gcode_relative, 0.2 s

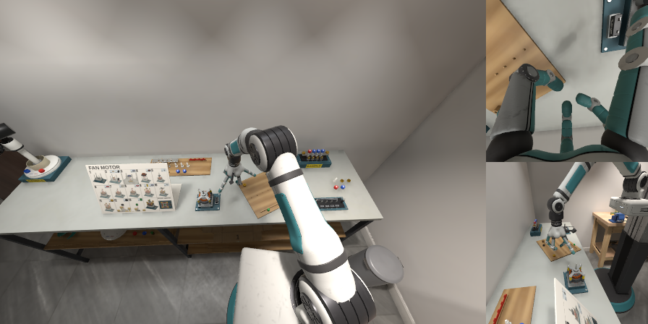R 586 311 971, 0 0 -100, 81 58 0, 30, tips 0 -23 133, 112 -37 129, 14 18 132, -14 19 132, -112 -36 130. Base. Camera 20 198 1808, 64 8 -76, 12 -99 0

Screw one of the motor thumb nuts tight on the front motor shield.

G91 G1 X19.7 Y-30.1 Z-23.5 A0.0 B0.0 C0.0 S30.2
